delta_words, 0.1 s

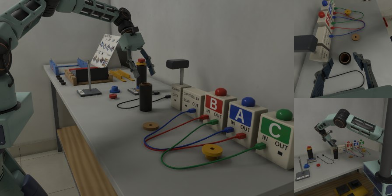R -11 221 1122, 37 82 -43, -76 0 -65, 78. Base. Camera 1244, 0 29 96, 100 0 0

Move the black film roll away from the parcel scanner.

R right 1 down 8 near 3 tipaway 0 B500500500
